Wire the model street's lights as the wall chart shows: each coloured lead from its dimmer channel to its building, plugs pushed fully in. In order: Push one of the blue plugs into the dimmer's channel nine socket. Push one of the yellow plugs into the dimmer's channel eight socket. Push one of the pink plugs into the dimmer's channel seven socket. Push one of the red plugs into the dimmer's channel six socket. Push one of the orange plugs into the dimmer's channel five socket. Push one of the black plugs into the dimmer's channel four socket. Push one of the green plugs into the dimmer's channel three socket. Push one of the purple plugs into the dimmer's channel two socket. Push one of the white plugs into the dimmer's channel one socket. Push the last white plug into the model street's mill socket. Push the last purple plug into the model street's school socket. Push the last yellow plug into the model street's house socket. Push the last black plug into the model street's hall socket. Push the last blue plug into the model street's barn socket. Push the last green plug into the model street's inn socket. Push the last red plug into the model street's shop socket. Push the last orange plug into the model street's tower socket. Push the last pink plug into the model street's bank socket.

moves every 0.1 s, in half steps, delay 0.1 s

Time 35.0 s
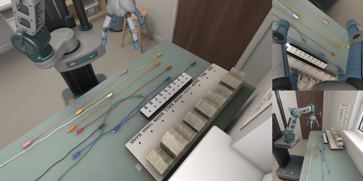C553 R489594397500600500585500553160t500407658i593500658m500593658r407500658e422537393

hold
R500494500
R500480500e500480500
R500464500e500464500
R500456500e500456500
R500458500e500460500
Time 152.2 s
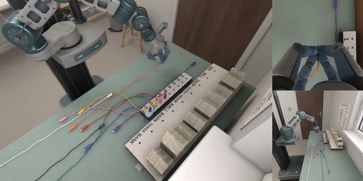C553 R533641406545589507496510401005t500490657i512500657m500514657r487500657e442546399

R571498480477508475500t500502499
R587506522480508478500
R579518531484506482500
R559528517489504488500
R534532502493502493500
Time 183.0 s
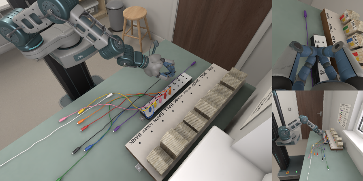C553 R542645391582556515510511401006t500490653i508500652m500515655r484500656e440557387

hold
hold
hold
R500498500498496504500
R500496500498492510500
R500492500496486514500
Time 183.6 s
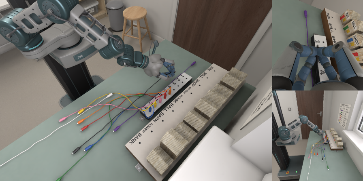C553 R542645391580558516512511401006t500490653i508500652m500515655r484500656e441556386

R499490501495480518500
R498490504492476521500
R500490503490476522500
R500488503487474522500
R500488503486474523500
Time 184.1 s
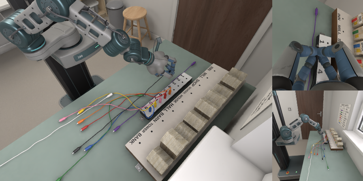C553 R541643392564572526529508405006t500490653i508500652m500515655r484500656e444553383

R498488504485474522500e524498497
R497490503483474520500
R497492500482474519500
R499494496481474517500
R499496493479474516500
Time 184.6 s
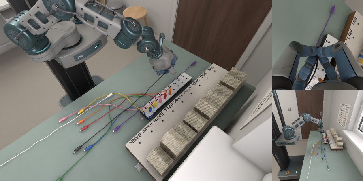C553 R540641392543587526551501414006t500490653i508500652m500515655r484500656e450552383

R497494494479474516500
R497494494476474516500
R496496493477474513500
R496496493475476511500
R496496493474476510500
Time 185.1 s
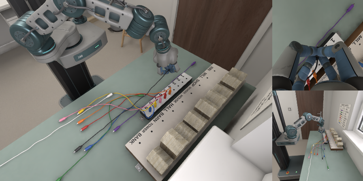C553 R538640390525595516571493430006t500490653i508500652m500515655r484500656e456551386

R496496496474474507500
R495498494474474507500
R495498494473474506500e504504531
R497498494471474504500t500512492i480500486r530500480
R495498494473474503500
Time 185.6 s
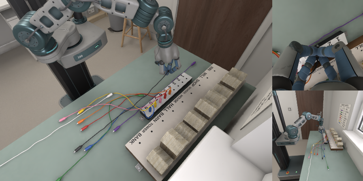C553 R537639387517598498586484452006t500490653i508500652m500515655r484500656e458550393

R496498496473474500500
R495498494472476498500
R493496495472476498500
R492496494473474497500
R493498493472474496500
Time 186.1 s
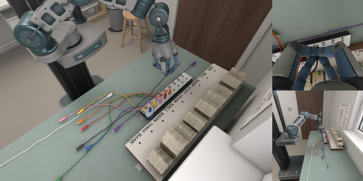C553 R536638385521595479595475480006t500490653i508500652m500515655r484500656e456548400

R495498488472474493500
R499502487475476493500
R514518474482482495500
R529530463490490495500
R532530464495496497500
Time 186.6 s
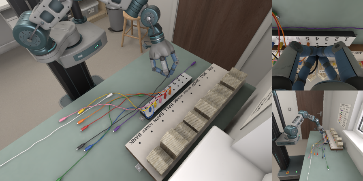C553 R537640380531588465595468505006t500490653i508500652m500515655r484500656e456549402

R526524472
R518516481
R514512485
R509508489
R507506493
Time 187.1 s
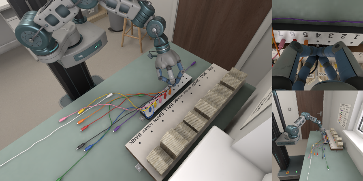C553 R543646374532587464594468507006t500490653i508500652m500515655r484500656e461553400

hold
hold
hold
hold
hold
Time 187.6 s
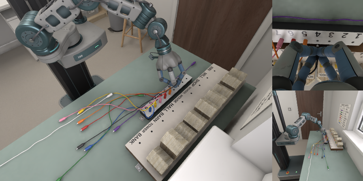C553 R544646373533587464594468507006t500490653i508500652m500515655r484500656e461553400

hold
R500510500
R499518499499500499500e499514501
R499518499e499514501
R500512500e499512501
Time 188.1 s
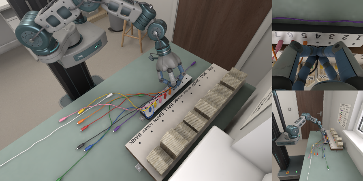C553 R543649373533587463594467507006t500490653i508500652m500515655r484500656e461556400

R501512501e503504500
R500514500e506508500
R500516500
R497518500t500512493
R499524501
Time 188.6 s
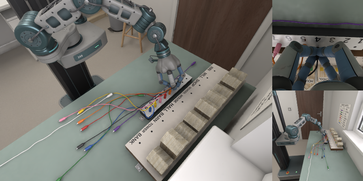C553 R544651373534587463594466507006t500490652i508500652m500515655r484500656e462557400

R497526500501498501500
hold
hold
R500512500
R500506500
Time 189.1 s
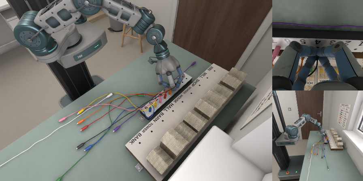C553 R543652373534586463594466507006t500490653i508500652m500515655r484500656e462558400

R500502500
R500496500
hold
hold
R500496500r529500481
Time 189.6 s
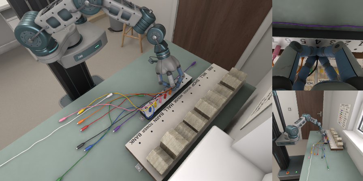C553 R543652373533587464594467507006t500490653i508500652m500515655r484500656e462557400

Rt500506496i488500492m500480488r522500487
Rt500495501i503500501m500496497r506500496
Rt500488504i514500505m500507502r494500501
Rt500488504i514500505m500509502r493500501
Rt500492503i511500504m500509502r493500502
Rm500504501r496500501
